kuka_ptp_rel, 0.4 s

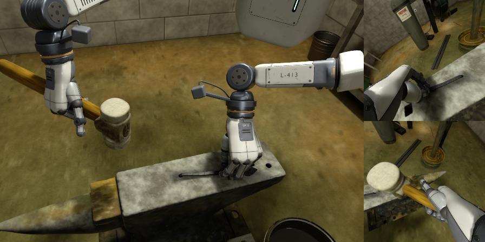R joints 74 37 -64 44 83 -78 13, 557 -256 116, -41 32 -85, 90 0 -44, 0, tips 64 97 78, 21 33 77, 5 30 64, -11 29 57, -27 33 62. L joints 74 17 -106 94 38 -87 133, 473 46 18, 10 -12 -99, -74 -67 1, 0, tips 16 -42 123, 23 -53 125, 6 -55 124, -10 -41 60, -22 -40 55. Torso joints 487. Camera 850 93 539, -64 -29 -71, -47 88 6

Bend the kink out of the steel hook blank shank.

R: PTP_REL {A1 -0.03, A2 0.09, A3 0.02, A4 0.13, A5 0.02, A6 0.01, A7 0.03}
L: PTP_REL {A1 -1.95, A2 -2.82, A3 2.15, A4 -1.13, A5 1.82, A6 -6.82, A7 6.29}
L: SET_thumb({thumb_x 0.4, thumb_y -0.7, thumb_z -0.1})
L: SET_index({index_x 0.1, index_y 0.7, index_z -1.1})
L: SET_middle({middle_x 0.3, middle_y 1.7, middle_z -0.8})
